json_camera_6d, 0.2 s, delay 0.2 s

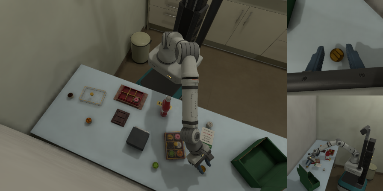R 304 359 796, 44 82 36, -77 55 -32, 44. Base. Camera 1618, 3 -47 -88
{"arm": {"position": [0.304, 0.359, 0.796], "rotation": [0.466, 0.140, -0.874, -0.770, 0.550, -0.323], "gripper": 0.044}, "base": [0.000, 0.000, 0.000]}

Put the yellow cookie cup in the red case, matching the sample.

{"arm": {"position": [0.304, 0.374, 0.817], "rotation": [0.473, 0.136, -0.871, -0.763, 0.558, -0.327], "gripper": 0.040}, "base": [0.000, 0.000, 0.000]}
